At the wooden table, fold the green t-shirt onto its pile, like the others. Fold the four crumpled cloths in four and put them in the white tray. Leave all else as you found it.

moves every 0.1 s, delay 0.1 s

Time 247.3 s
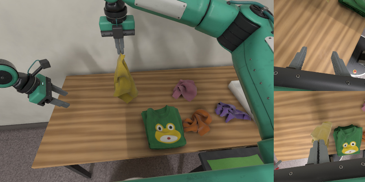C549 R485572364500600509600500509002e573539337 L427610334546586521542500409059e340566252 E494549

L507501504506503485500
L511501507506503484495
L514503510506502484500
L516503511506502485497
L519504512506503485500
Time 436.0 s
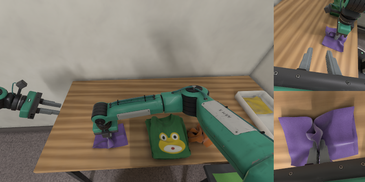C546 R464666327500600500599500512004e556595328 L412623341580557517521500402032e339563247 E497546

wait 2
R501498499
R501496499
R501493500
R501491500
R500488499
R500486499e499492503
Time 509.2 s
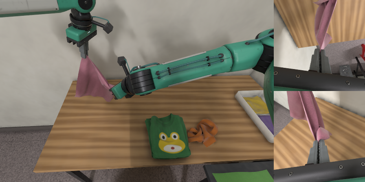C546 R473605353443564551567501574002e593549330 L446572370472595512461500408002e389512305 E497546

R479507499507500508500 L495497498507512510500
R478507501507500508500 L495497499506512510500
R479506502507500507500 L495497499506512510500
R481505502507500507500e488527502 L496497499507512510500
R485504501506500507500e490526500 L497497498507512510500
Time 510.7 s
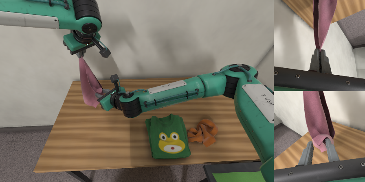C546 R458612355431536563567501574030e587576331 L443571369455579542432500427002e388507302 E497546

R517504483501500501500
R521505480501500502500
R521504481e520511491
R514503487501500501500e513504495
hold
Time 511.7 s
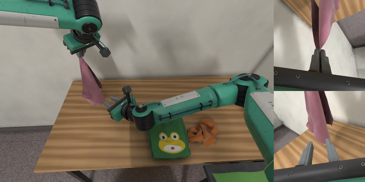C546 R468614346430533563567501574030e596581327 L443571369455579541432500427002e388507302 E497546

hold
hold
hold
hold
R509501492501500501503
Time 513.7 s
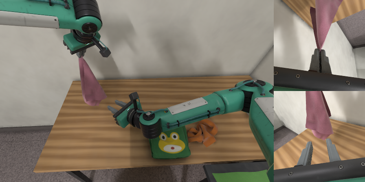C546 R473616341430531564567501574033e601585323 L443571369455579541432500427002e388507302 E497546

hold
hold
hold
hold
hold
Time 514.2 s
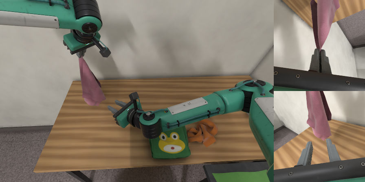C546 R473616341430531564567501574033e601585323 L443571369455579541432500427002e388507302 E497546

hold
hold
hold
hold
hold
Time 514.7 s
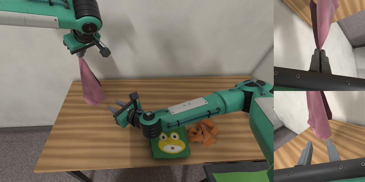C546 R473616341430531564567501574033e601585323 L443571369455579541432500427002e388507302 E497546

hold
hold
hold
hold
hold
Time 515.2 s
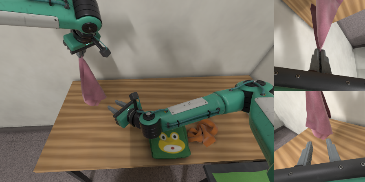C546 R473616341430531564567501574033e601585323 L443571369455579541432500427002e388507302 E497546

hold
hold
hold
hold
hold
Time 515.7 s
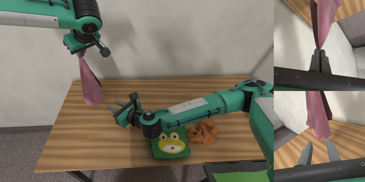C546 R473616341430531564567501574033e601585323 L443571369455579541432500427002e388507302 E497546

hold
hold
hold
hold
hold
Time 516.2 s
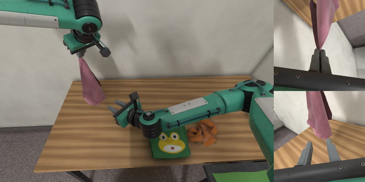C546 R473616341430531564567501574033e601585323 L443571369455579541432500427002e388507302 E497546

hold
hold
hold
hold
hold
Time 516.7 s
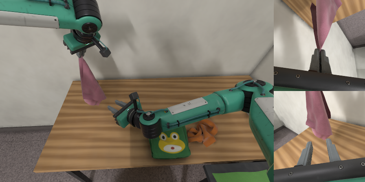C546 R473616341430531564567501574033e601585323 L443571369455579541432500427002e388507302 E497546

hold
hold
hold
hold
hold
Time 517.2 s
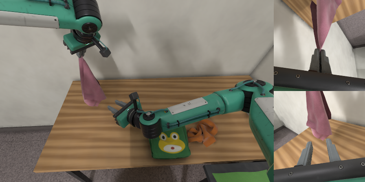C546 R473616341430531564567501574033e601585323 L443571369455579541432500427002e388507302 E497546

hold
hold
hold
hold
hold
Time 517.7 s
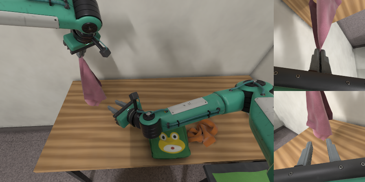C546 R473616341430531564567501574033e601585323 L443571369455579541432500427002e388507302 E497546

hold
hold
hold
hold
hold
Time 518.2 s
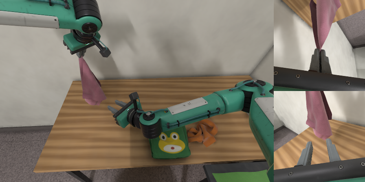C546 R473616341430531564567501574033e601585323 L443571369455579541432500427002e388507302 E497546

hold
hold
hold
hold
hold
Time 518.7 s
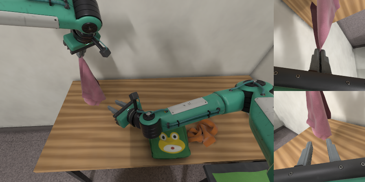C546 R473616341430531564567501574033e601585323 L443571369455579541432500427002e388507302 E497546

hold
hold
hold
hold
hold
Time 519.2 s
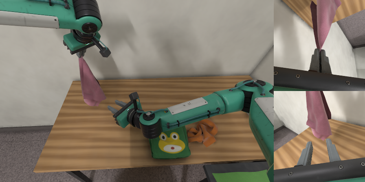C546 R473616341430531564567501574033e601585323 L443571369455579541432500427002e388507302 E497546

hold
hold
hold
hold
hold
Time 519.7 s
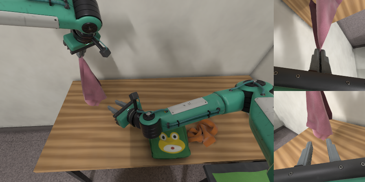C546 R473616341430531564567501574033e601585323 L443571369455579541432500427002e388507302 E497546

L500499499500497500500
L500499498500494500500
L501499499500492500500
L501499499501491500500
L501499499500488500500e515497507
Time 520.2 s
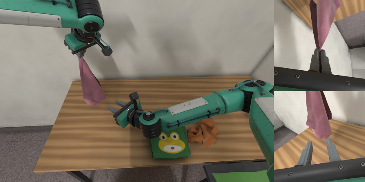C546 R473616341430531564567501574033e601585323 L443571369452579537439500421002e391507304 E497546

L500499499500485500500
L501498498500483500500
L500499498500483500500
L500499499500483500500
L500499499500483500500
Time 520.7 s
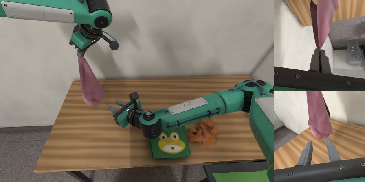C546 R473615341430531564567501574033e601585323 L443571369444579523463500407002e398507307 E497546

L500499499500482500500
L500499499500482500500
L500499499500483500500e513503508
L500499498500483499500
L500499498500483499500
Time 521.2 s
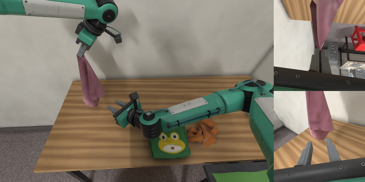C546 R473616341430531564567501574033e601585323 L443571369440580504494500400002e404508311 E497546

L500500499500483500500e514501506
L500499499500483500500
R500499499500501500500 L501498499501483500500
R500499500 L500499498500483499500
R500499501501501501500 L499499499500483499500e509506506
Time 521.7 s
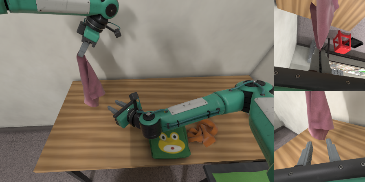C546 R473616341430531564568501573033e601585323 L443571369442580485525500403002e409510314 E497546

R500500502501501501500 L499500499500483500500
R501501502 L500499499501483500500
R500500503500501500500 L500499498500483500500
R500501503 L500499498500483500500
R500501503501501500500e499498501 L500499498500483500500e507504504
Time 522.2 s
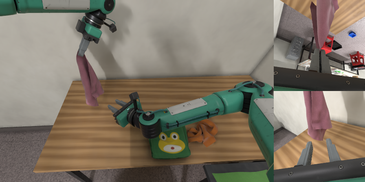C546 R473616343431530566569501572033e601586323 L443571369450581468553500415002e411512316 E497546

R501501504 L500499499501483499500e508500503
R501500504500501500500 L500499499501483499500e508499502
R501500504500502501500 L500499499500483500500
R500500504 L500499498500484500500e506502503
R500501504 L500500498500485500500
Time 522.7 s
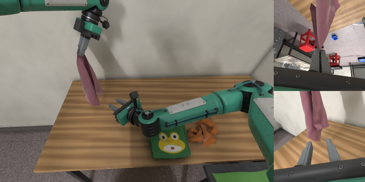C546 R473617345432529568571501571033e601586323 L443571369462581455577500436002e414512316 E497546

R500501504501501500500 L500499498501485500500e504501502
R501501504 L500499499500485500500
R500500503500501500500 L500498499500486499500e503503502
R501500503500501500500 L500499498500487500500
R500500503 L500499498500489500500
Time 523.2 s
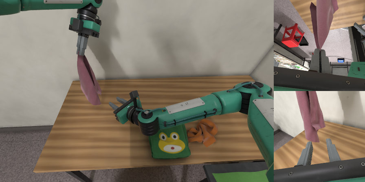C546 R474617348433528569572501570033e601587323 L443571369476581446591499458002e414512316 E497546

R501501503501501500500 L500499499500491500500
L500499499500492500500
R500500501500501501500 L500499499500493500500
R500499501500502501500 L500499498500493500500
L500500498500493500500
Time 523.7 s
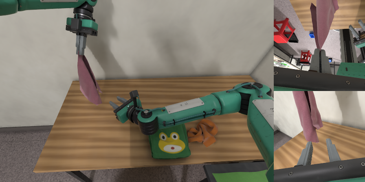C546 R474618349434527570573501568033e600588323 L443570369484581443596500472002e412513316 E497546

hold
hold
hold
hold
hold
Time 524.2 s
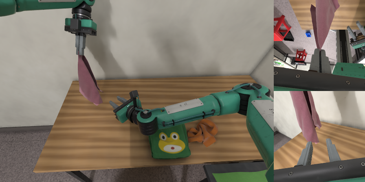C546 R474618349435527571574501568033e600588323 L443571369487581442597500477002e411513316 E497546

hold
hold
hold
hold
hold
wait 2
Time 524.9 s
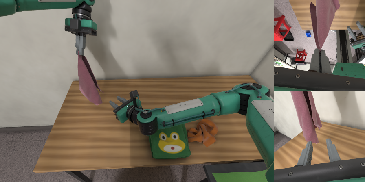C546 R474618349435527571574501568033e600588323 L443571369487581442597500477002e411513316 E497546

hold
hold
hold
hold
hold
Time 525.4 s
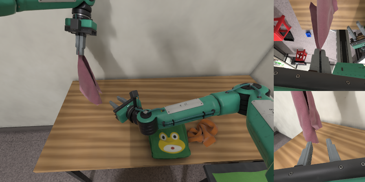C546 R474618349435527571574501568033e600588323 L443571369487581442597500477002e411513316 E497546

hold
hold
hold
hold
hold
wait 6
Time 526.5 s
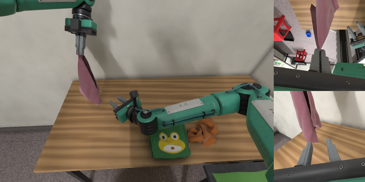C546 R474618349435527571574501568033e600588323 L443571369487581442597500477002e411513316 E497546

hold
hold
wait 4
R497500502504498497500
R494500506507495495500
R489500512508494493500
